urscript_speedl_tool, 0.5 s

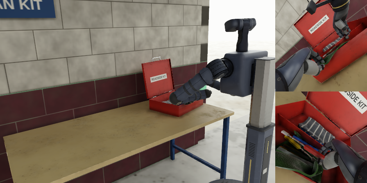R 438 603 1976, 1 100 -10, -76 7 65, 16, tips 15 35 123, 21 67 126, 3 66 126, -12 58 122, -27 60 109. L 394 591 1786, -31 88 37, 57 48 -67, 0, tips 16 -45 122, 20 -58 125, 4 -56 124, -13 -53 122, -28 -54 109. Base. Camera 697, -1 25 97, 100 4 0

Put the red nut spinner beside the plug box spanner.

speedl(in_tool([0.036, -0.013, 0.039, 0.24, 0.04, -0.04]), a=5) # right
rq_move(253) # right
set_thumb([0.000, 0.000, 0.000]) # right
set_index([0.000, 0.000, 0.000]) # right
set_middle([0.000, 0.000, 0.000]) # right
set_ring([0.000, 0.000, 0.000]) # right
set_little([0.000, 0.000, 0.000]) # right
speedl(in_tool([0.000, 0.000, 0.000, 0.00, 0.00, 0.00]), a=5) # left
rq_move(255) # left
set_thumb([0.000, 0.000, 0.000]) # left
set_index([0.000, 0.000, 0.000]) # left
set_middle([0.000, 0.000, 0.000]) # left
set_ring([0.000, 0.000, 0.000]) # left
set_little([0.000, 0.000, 0.000]) # left
set_base([0.000, 0.000, 0.000])
